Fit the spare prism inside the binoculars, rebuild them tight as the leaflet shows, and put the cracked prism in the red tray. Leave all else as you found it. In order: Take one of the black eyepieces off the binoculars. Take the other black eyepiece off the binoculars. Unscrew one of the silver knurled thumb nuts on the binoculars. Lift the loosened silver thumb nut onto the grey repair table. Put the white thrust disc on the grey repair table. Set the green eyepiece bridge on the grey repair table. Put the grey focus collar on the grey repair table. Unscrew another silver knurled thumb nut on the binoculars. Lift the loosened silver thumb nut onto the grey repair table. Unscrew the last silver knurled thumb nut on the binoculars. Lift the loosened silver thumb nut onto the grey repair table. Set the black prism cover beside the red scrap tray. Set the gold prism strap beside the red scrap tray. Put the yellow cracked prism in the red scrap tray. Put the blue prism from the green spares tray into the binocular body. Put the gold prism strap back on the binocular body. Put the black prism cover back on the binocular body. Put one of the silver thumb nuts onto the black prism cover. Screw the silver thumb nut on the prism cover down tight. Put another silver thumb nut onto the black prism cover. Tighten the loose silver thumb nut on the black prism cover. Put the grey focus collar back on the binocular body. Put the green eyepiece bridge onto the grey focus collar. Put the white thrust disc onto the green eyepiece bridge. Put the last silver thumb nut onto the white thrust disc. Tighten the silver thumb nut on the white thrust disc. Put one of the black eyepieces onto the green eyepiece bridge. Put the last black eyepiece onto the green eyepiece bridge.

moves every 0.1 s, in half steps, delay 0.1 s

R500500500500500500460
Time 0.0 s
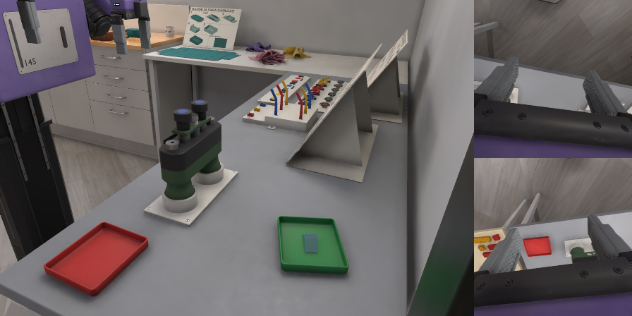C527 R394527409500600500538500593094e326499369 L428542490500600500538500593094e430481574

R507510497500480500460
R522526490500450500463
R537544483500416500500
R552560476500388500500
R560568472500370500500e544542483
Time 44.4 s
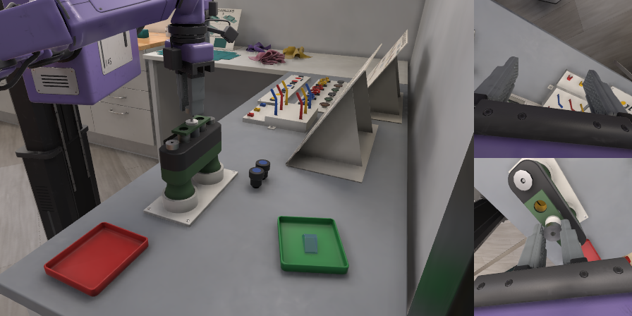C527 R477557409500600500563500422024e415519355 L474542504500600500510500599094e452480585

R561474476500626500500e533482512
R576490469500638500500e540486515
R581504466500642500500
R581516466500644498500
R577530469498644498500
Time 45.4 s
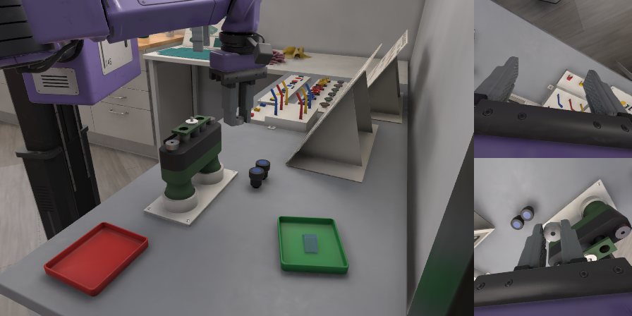C527 R500561400499600500413499450024e427513360 L474542504500600500510500599094e452480585

R513592493500640498500
R506596497500614498500
R502602500500582500500e508526500
R500610500500548500500
R498618500
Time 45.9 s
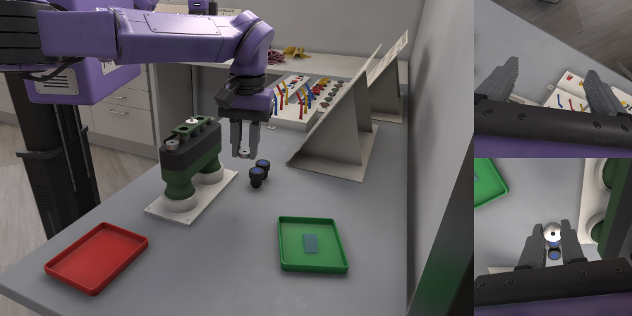C527 R504580399500600500406500535024e430517361 L474542504500600500510500599094e452480585

R498616500
R498610500
R498588500
R498564502
R500538500
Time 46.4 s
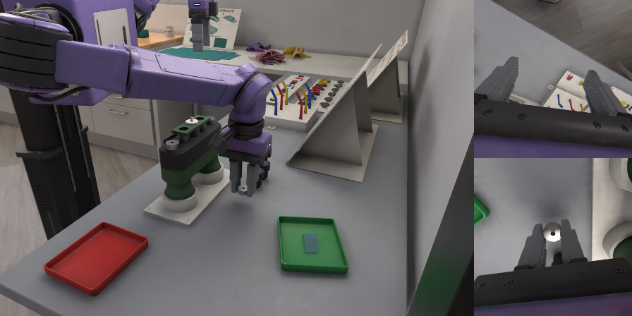C527 R503601399499600500409499541024e432522362 L474542504500600500510500599094e452481585

hold
R500506500
hold
hold
R500500500500500500518
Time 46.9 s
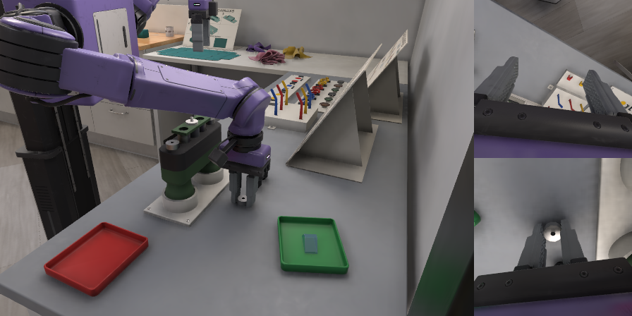C527 R503604399500600500409500541024e433523362 L474542504500600500510500599094e452481585

hold
R500500500
hold
R500488500
R500466500e495496497
R500432500e484484493
R500396500e484476493
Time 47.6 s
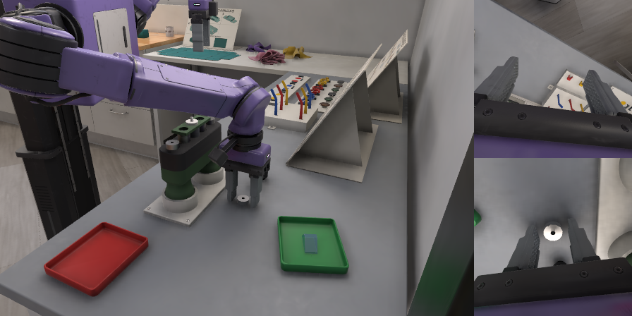C527 R503603399500600500409500541042e432523362 L474542504500600500510500599094e452480585

R500370500
R500354502
R494348503
R487346505
R466354513
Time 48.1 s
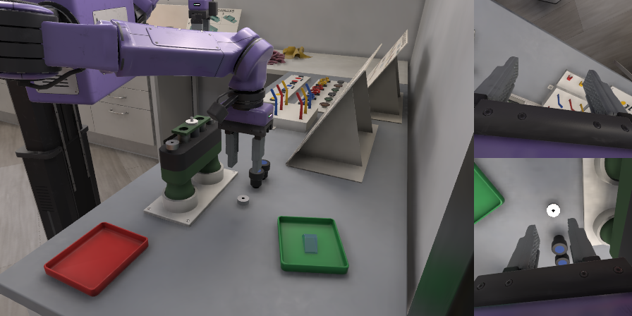C527 R503577399501600500409500541042e428514361 L474542504500600500510500599094e452480585

R439368524e462464491
R409396536
R384428545
R379468548
R388510544
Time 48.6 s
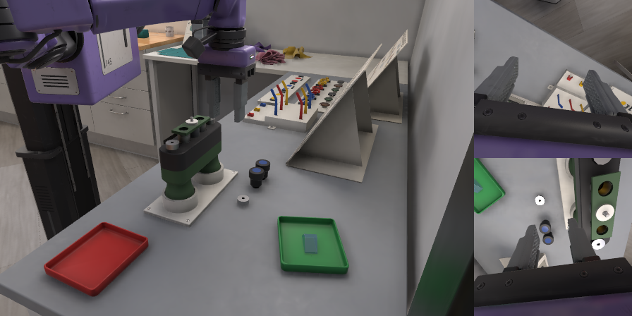C527 R490556404501600500409501541042e418510357 L474542504500600500510500599094e452480585

R415540533
R447554520
R474546511
hold
R496516503
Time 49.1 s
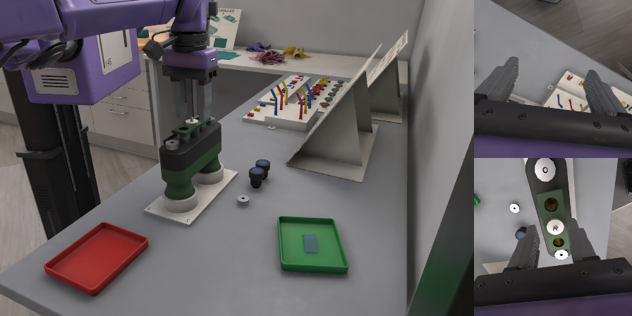C527 R477562409500600500409500541042e413514355 L474542504500600500510500599094e452480585

hold
hold
hold
hold
R500500500500500500478
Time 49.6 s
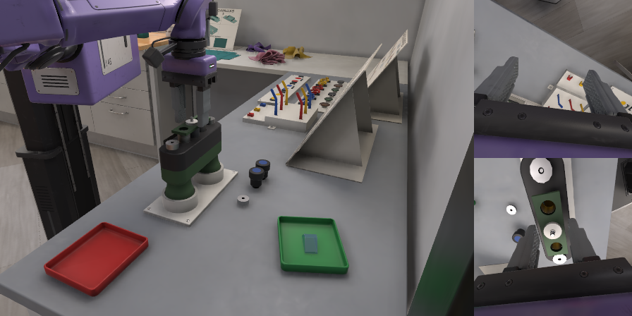C527 R476563409500600500409500541042e413514355 L474542504500600500510500599094e452480585

hold
hold
hold
R500492500
R500478500500500500494
R505458495
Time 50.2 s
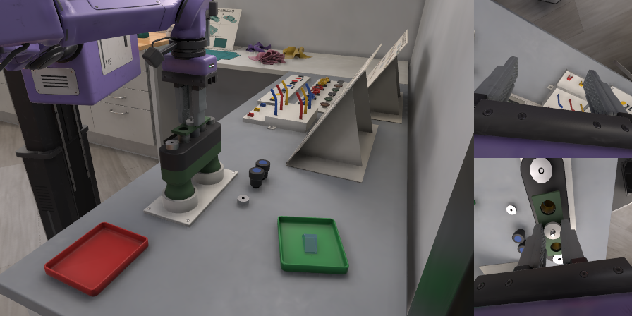C527 R476563409500600500409500541024e413514355 L474542504500600500510500599094e452480585

R514438489
R537438470
R567456446e526486509
R590488428e534496510
R602522417e541506510
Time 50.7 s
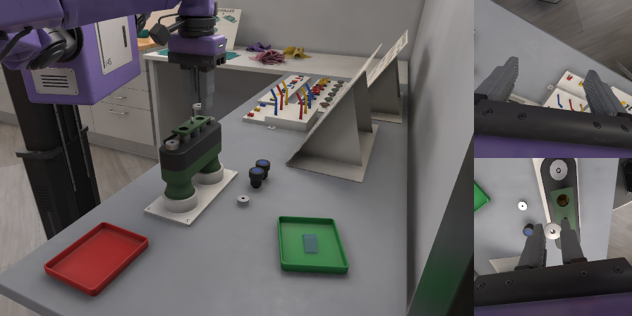C527 R484553403499600500409499541024e416510357 L473542504500600500510500599094e452480585

R595552423
R577578436
R554596453
R533610469
R519618482
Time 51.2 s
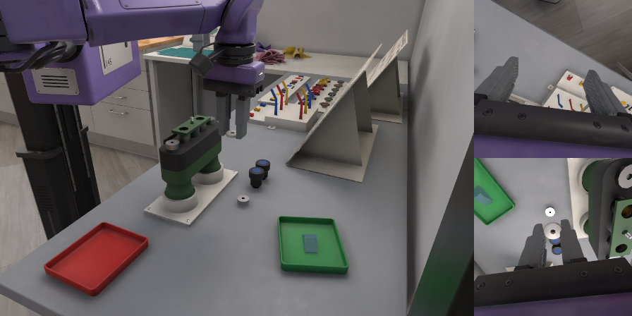C527 R499567392499600500409499541024e422513358 L474542504500600500510500599094e452480585

R509624492
R504626497e506540497
R500626500
R498622500
R498616500
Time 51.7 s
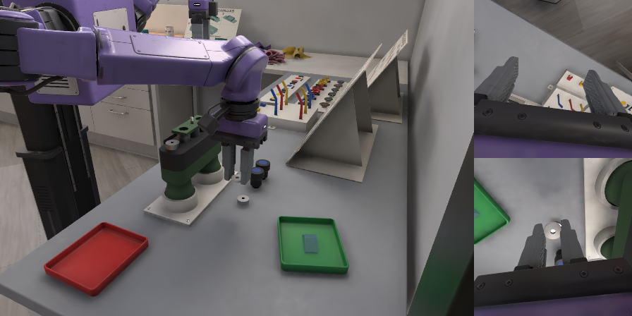C527 R500587391499600500409499541024e424519358 L474542504500600500510500599094e452480585

R498600500
R498578500
R498552502
R498528502
hold
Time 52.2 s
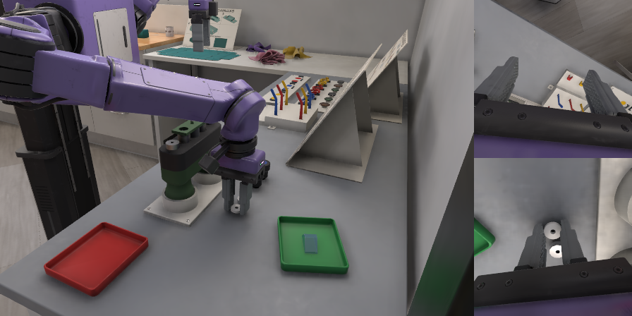C527 R500604391500600500409500541024e426524359 L474542504500600500510500599094e452480585

hold
hold
hold
R500500500500500500517
hold
hold
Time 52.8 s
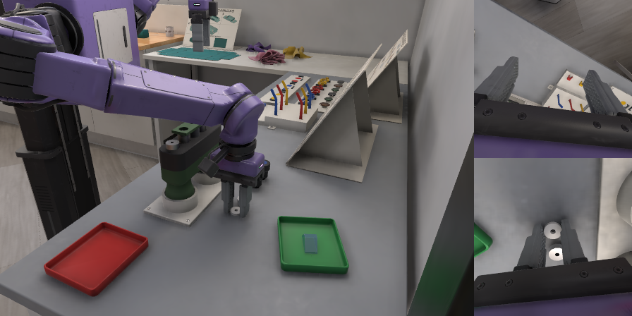C527 R500605391500600500409500541039e426524359 L474542504500600500510500599094e452480585

hold
R500490500
R500468500
R500438500
R500406500e482482493
R500382500
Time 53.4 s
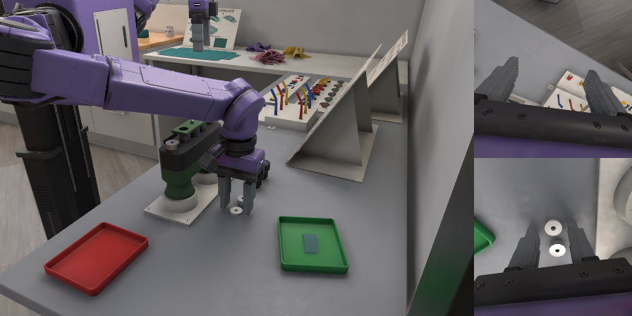C527 R500600391500600500409500541041e425522358 L474542504500600500510500599094e452480585

R500366500
R498358500
R495354505
R484358513500500502511
R466364527
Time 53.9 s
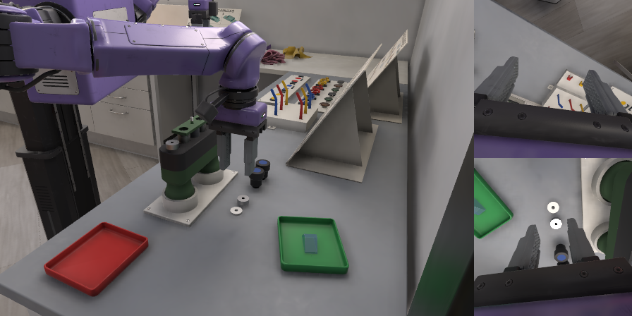C527 R499574391501600500409500541044e422515358 L474542504500600500510500599094e452480585

R446384545
R422408562e468482494
R407442575
R396472583
R407510575
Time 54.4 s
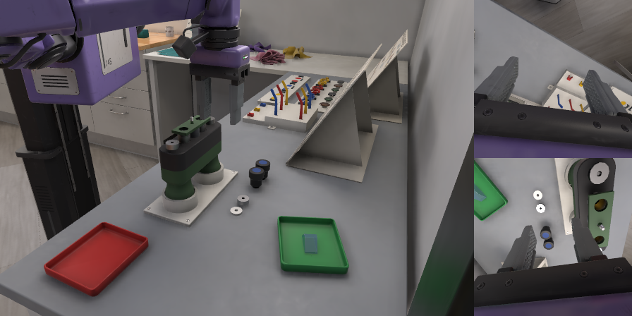C527 R488555400501600500409500541052e416511356 L474542504500600500510500599094e452481585

R429546556
R458566535
R479566516
R491550508
R496530503
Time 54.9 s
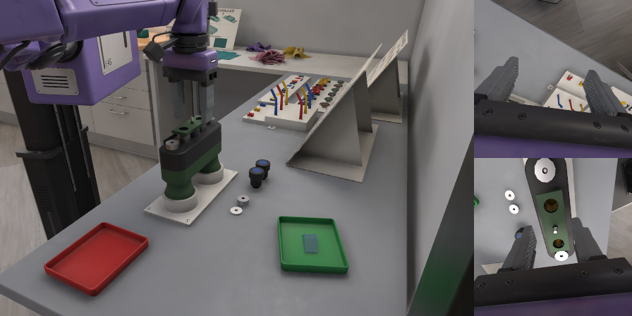C527 R477562409500600500409500541052e413514355 L474542504500600500510500599094e452481585

hold
hold
hold
hold
R500500500500500500477
hold
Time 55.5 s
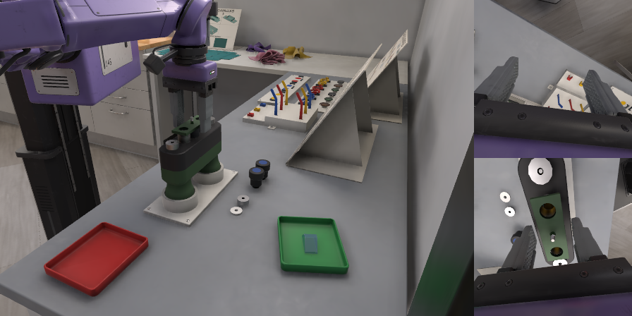C527 R476566409499600500409499541052e413515355 L474542504500600500510500599094e452481585

hold
hold
R500492500
R500478500500500500493
R500454498500500498504
R500430498
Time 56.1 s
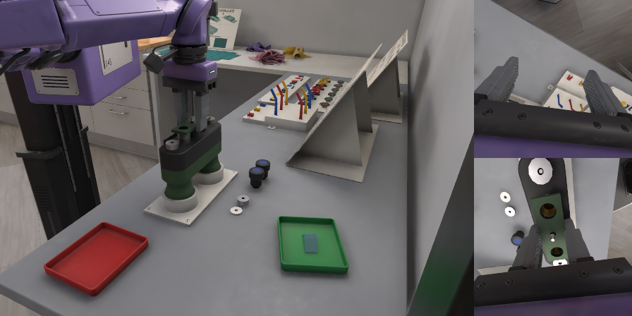C527 R476565409500600500409499541034e413515355 L474542504500600500510500599094e452481585

R506422477
R517428440
R526448403
R535470375500500502500
R538486360
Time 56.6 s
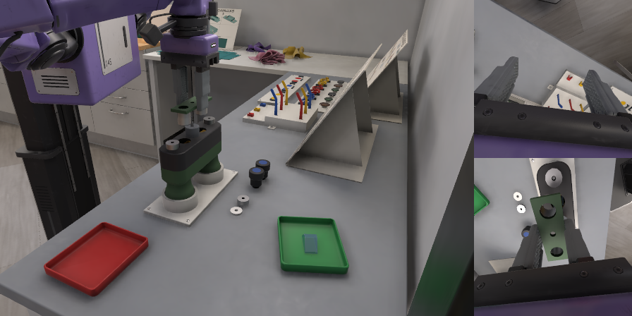C527 R478553403500600500409500541034e410512355 L474542504500600500510500599094e452481585

R539496354
R539498354
R539500354
R539508352e506512499
R539518354
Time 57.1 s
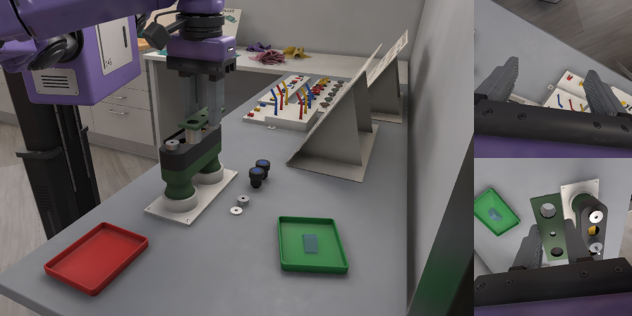C527 R487551374499600501409499541034e408515354 L474542504500600500510500599094e452480585

R537538363
R532560380
R525582406
R518600433
R510612459
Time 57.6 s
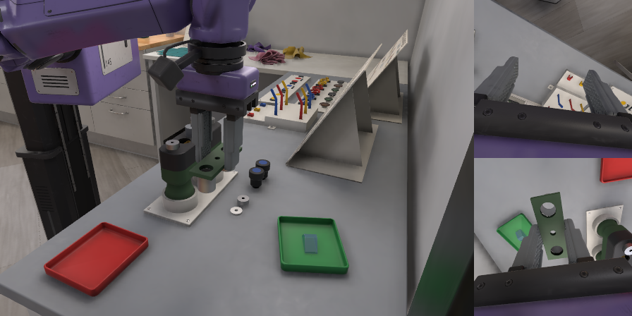C527 R493558352499600501409499541034e410517354 L474542504500600500510500599094e452480585

R506620478
R502624491
R501626496
R500622500
R500618500
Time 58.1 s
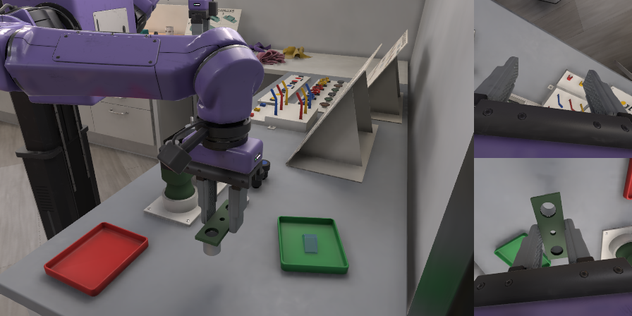C527 R494580346499600501409499541034e411521354 L474542504500600500510500599094e452480585

R500600502
R500578502
R498552502
R498530500
hold
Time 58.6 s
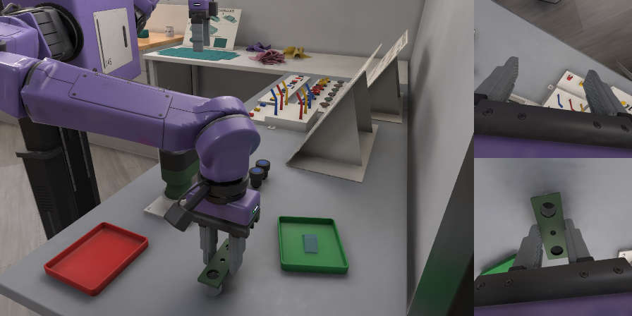C527 R494598346500600500409499541034e413523354 L474542504500600500510500599094e452480585

hold
hold
hold
R502502500
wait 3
R500500500
hold
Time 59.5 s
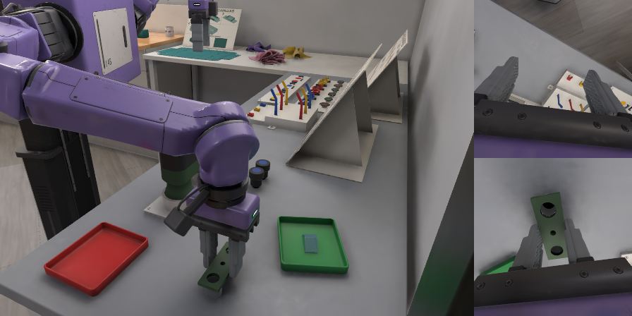C527 R494599346500600500409500541034e414523354 L474542504500600500510500599094e452480585

hold
hold
R500500500500500500518
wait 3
R500496500
R498476500
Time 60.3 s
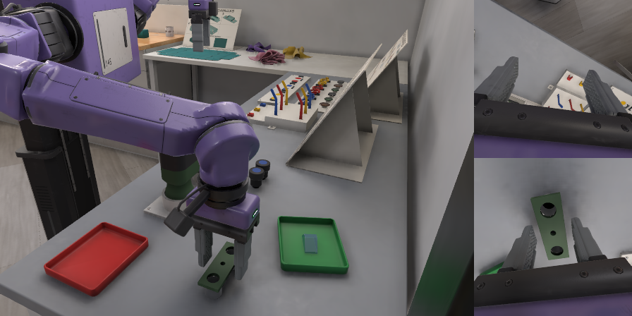C527 R494599346500600500409500541052e413523354 L474542504500600500510500599094e452480585

R498450502
R498412502
R498382502
R500358502
R498348509500500500493
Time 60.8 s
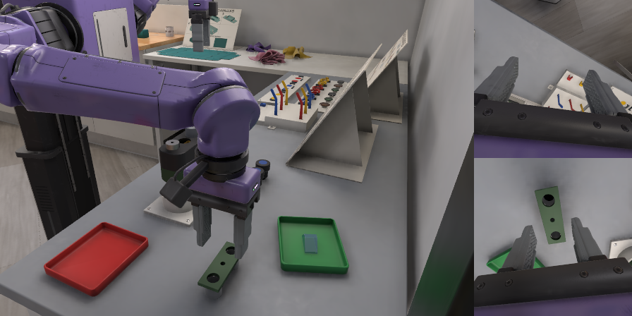C527 R494586346500600500409500541052e411522354 L474542504500600500510500599094e452480585

R494348523
R487358547
R479380579
R470408608
R462442632
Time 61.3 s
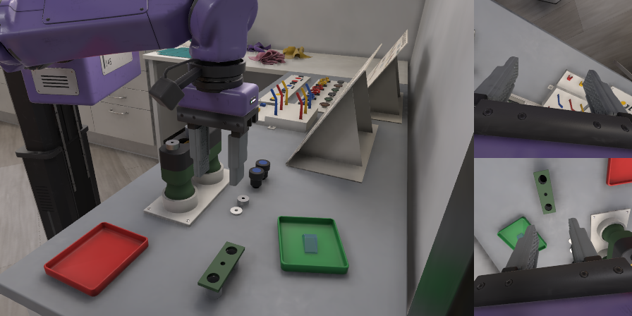C527 R492559354501600500409501541045e409517354 L474542504500600500510500599094e452480585

R459470644
R456488651e494500499
R457496655e504498501
R455498655
R455502655
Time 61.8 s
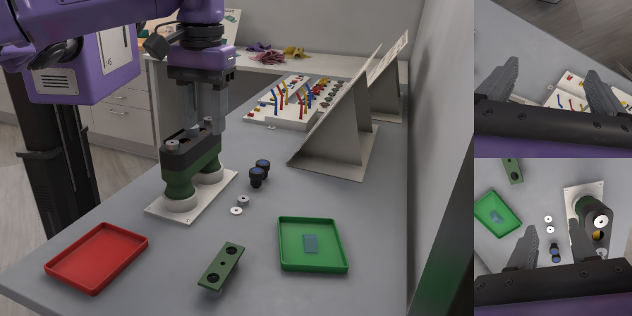C527 R485554381501600500409501541045e407516354 L474542504500600500510500599094e452480585

R456508651
R458522641
R468552606
R478576567
R488582535
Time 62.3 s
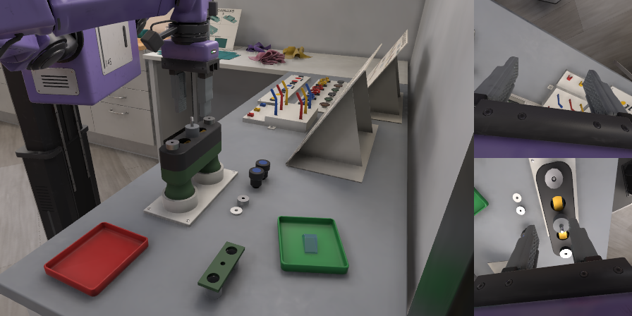C527 R477558406500600499409501541045e411512355 L474542504500600500510500599094e452480585

R494568513
R497544505
hold
hold
hold
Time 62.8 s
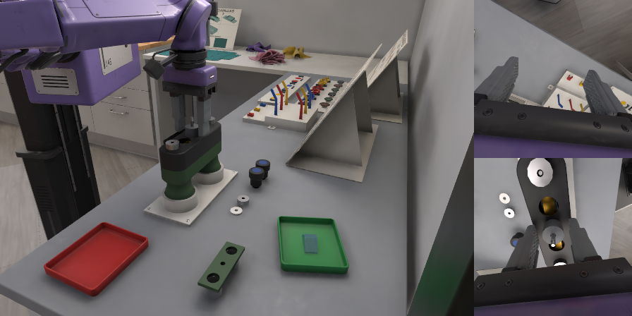C527 R476568409500600500409500541045e412514355 L474542504500600500510500599094e452480585

hold
R500500500500500500479
hold
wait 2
R500498500
R500484500500500500494
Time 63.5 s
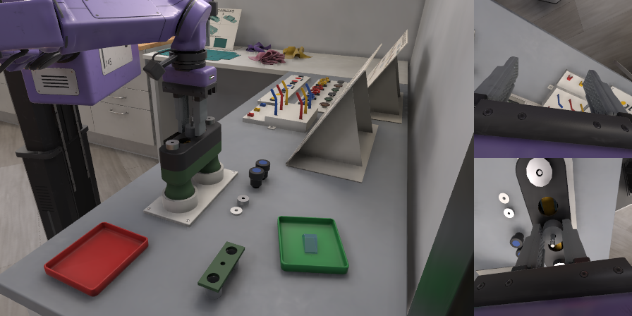C527 R476568409500600500409500541028e412515355 L474542504500600500510500599094e452480585

R500468500
R500442500
R505424495
R519416474
R539422448e507484505
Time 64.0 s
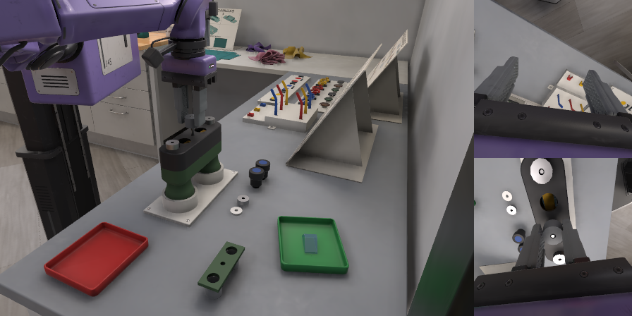C527 R477560409500600500409500541028e412511356 L474542504500600500510500599094e452480585

R559448417e511494504
R574480398
R577516391
R573544394
R561570413
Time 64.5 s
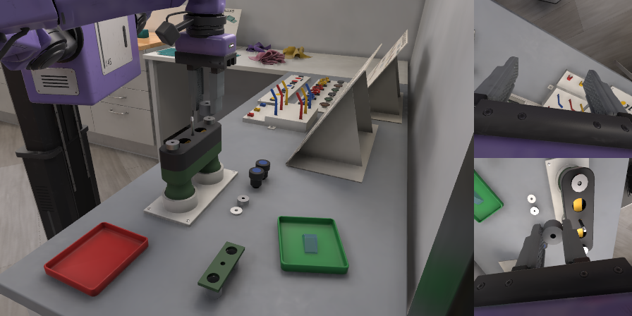C527 R488553393499600501409499541028e415511356 L474542504500600500510500599094e452480585

R546590434
R530606457
R517616474
R508622486
R501624496e506536497
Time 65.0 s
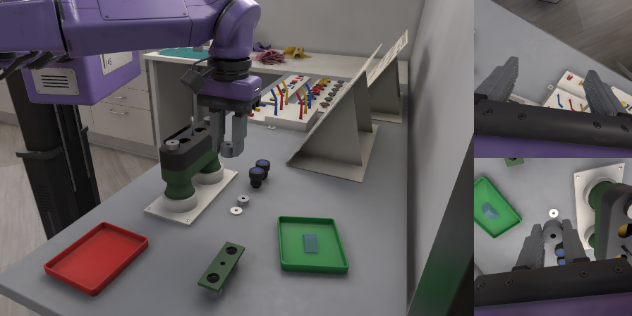C527 R496571383499600500409499541028e417516356 L474542504500600500510500599094e452480585

R498626498
R498622500
R498618500
R498606502
R498586502
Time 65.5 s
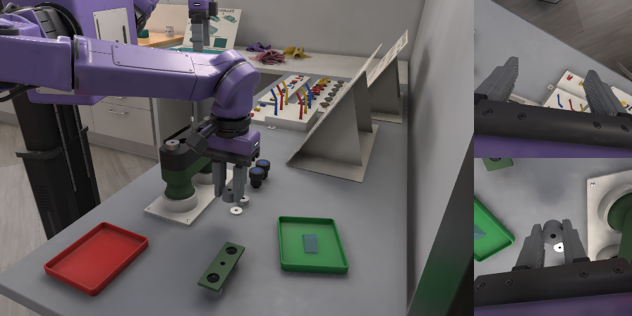C527 R496593382499600500409499541028e419521356 L474542504500600500510500599094e452480585

R498562502
R498536500
hold
hold
hold
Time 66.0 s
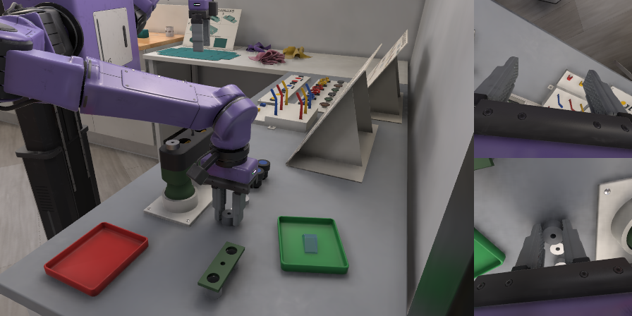C527 R496603382500600500409500541028e420523356 L474542504500600500510500599094e452480585

hold
R500502500500500500517
hold
hold
hold
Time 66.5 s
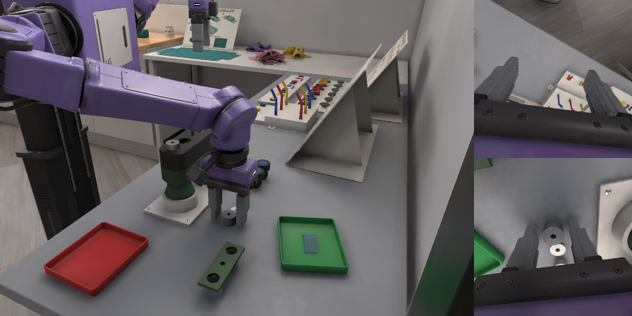C527 R496604382500600500409500541045e420523356 L474542504500600500510500599094e452480585

R500494502
R500476502
R500450502
R500418500
R500392500500502500500
R500374500500512500500e483476497
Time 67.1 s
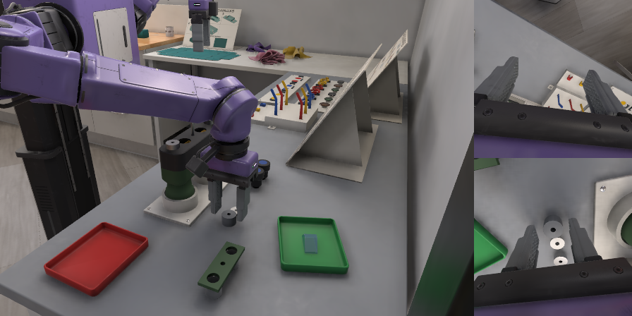C527 R496598382500600500409500541045e419521356 L474542504500600500510500599094e452480585

R498368500500528500500e485474499
R496370501500562502500e490474500
R492374502500596502500
R481380508500620502500
R466388515500632502497
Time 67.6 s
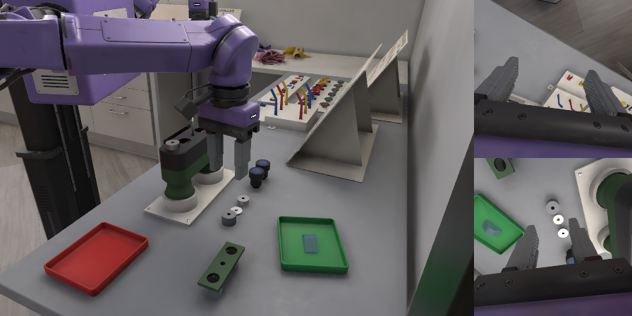C527 R496574382500600500422500562045e416517356 L474542504500600500510500599094e452480585

R443404523500638502500
R424420531500640502500
R407444536500640502500
R398468540500640502500
R398498542500638502500
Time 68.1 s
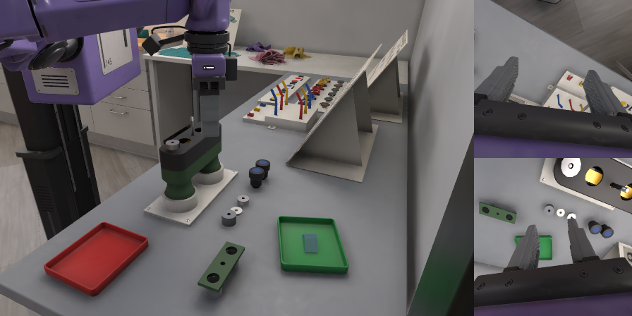C527 R484555387501600500507500600042e406514354 L474542504500600500510500599094e452480585

R408528538500638502500
R432558529500632502500
R461578518500624502500
R481576508500600502500
R493562503500576502500
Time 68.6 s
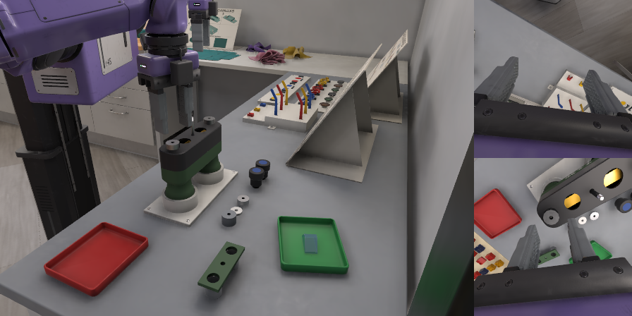C527 R470563392500600500581500559042e397523352 L473542504500600500510500599094e452480585

R496538503502546500500
R498520502
hold
R500502500500502500500
hold
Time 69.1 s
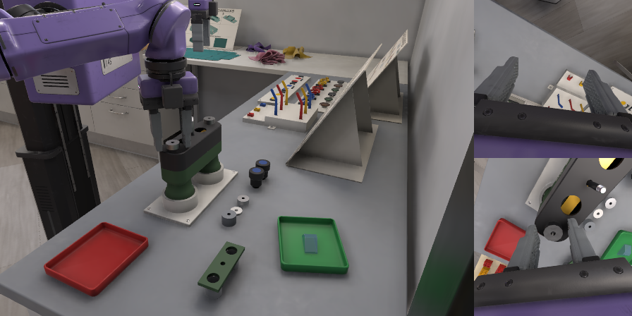C527 R469569393500600500593500536042e396525352 L474542504500600500510500599094e452480585

hold
R500500500500500500475
hold
hold
hold
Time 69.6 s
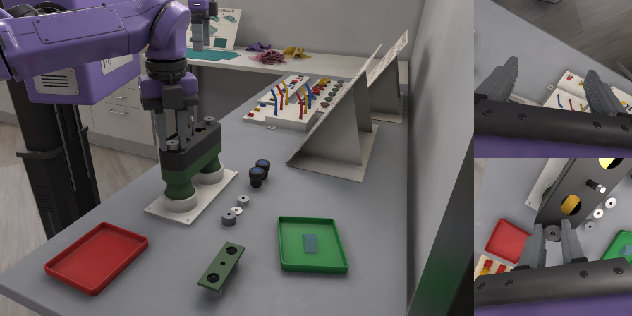C527 R469569393500600500593500536025e396525352 L474542504500600500510500599094e452480585

R500500500500490500500
R500500500500450500500
R500500500500406500490
R500500500500370500500
R500500500500352500500
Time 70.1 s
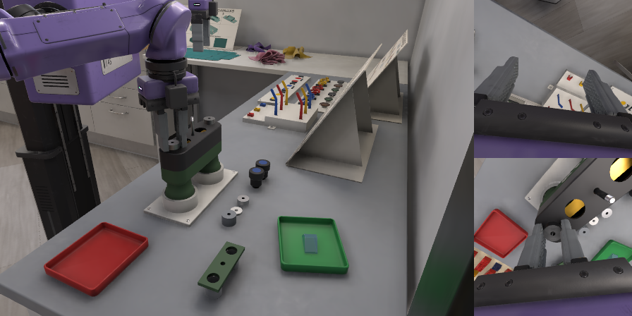C527 R469569393500600500575500566025e396525352 L474542504500600500510500599094e452480585

R500500500500346500500
R500500500500344500500
R500500500500342500500
R500500500500342500500
R500500500500342500500
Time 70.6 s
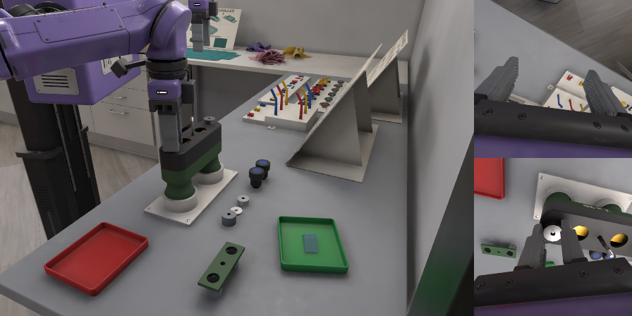C527 R469569393500600500493500600025e396525352 L474542504500600500510500599094e452480585

R500500500500342500500
R500500498500342500500
R500500498500342500500
R500500498500344500500
R500500498500344500500
